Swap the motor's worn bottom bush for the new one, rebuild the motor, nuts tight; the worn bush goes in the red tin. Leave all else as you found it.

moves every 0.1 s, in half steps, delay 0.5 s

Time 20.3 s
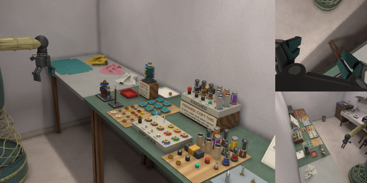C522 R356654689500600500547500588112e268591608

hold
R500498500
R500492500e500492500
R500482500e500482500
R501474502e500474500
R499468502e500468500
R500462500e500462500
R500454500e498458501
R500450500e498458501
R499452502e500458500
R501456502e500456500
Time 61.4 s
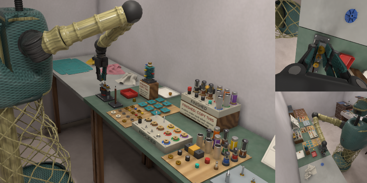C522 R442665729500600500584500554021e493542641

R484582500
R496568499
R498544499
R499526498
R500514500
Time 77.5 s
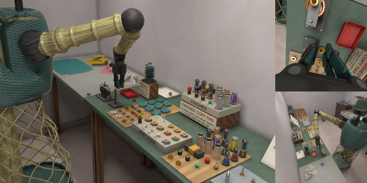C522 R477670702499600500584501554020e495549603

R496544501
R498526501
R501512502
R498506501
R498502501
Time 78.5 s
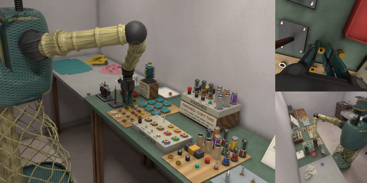C522 R489695698500600500584500554020e499563603

hold
R500492500
R500480500
R501458502
R501434502
R499412502
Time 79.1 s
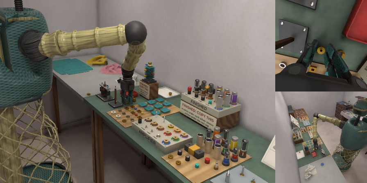C522 R489695698500600500584500554032e499563603

R495400503
R478404512e482456478
R453418527e488462503
R432438540500500500512
R417456548
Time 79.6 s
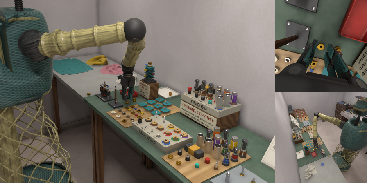C522 R489686698500600500584500554032e497558600

R412466552
R410468552
R410476550
R410486550
R428518541
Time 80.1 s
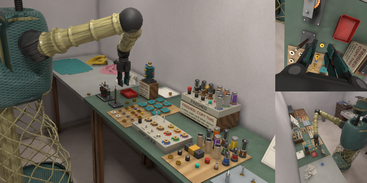C522 R479662703500600501584499554033e493546598

R459562525
R482584509e519550549
R496576501
R499554498
R498532499500500500500
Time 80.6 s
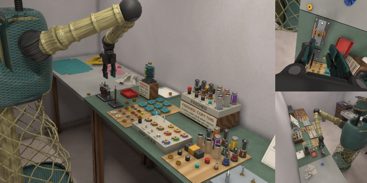C522 R455655717501600500584499554044e492537619

R498516501
hold
hold
R500500500500500500475
hold
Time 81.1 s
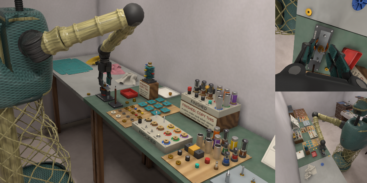C522 R449672720500600500584500554044e495546633

hold
hold
hold
hold
R500492500
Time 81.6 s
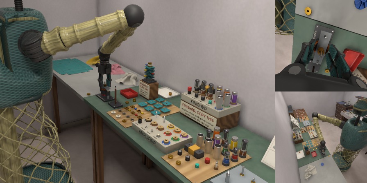C522 R449675720500600500584500554043e496548634

R500480500
R498458501
R498438501
R493418498
R485416491
R465474478
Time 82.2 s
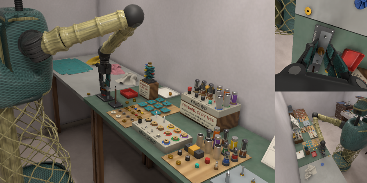C522 R449674720500600500584500554030e496547633

R448546468e509522518
R443584465e518546537
R446590467
R453590469
R462592475
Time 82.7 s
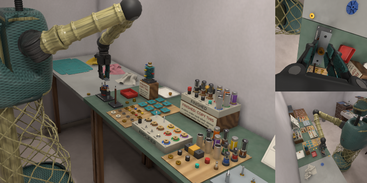C522 R448657719500600500584500554030e492537626

R480586487e516572537
R493574496
R498550499
R498528501
R500514500500498500500
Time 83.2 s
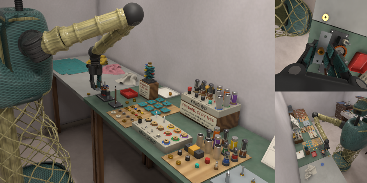C522 R434676710500600500584500554030e495547636

R500506500
R500502500
hold
hold
R500500500500500500510
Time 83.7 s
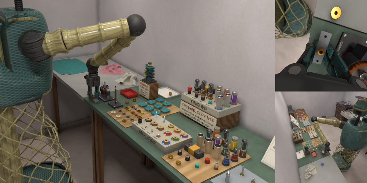C522 R431694708500600500584500554030e499561643

hold
hold
hold
R498496501
R498486501
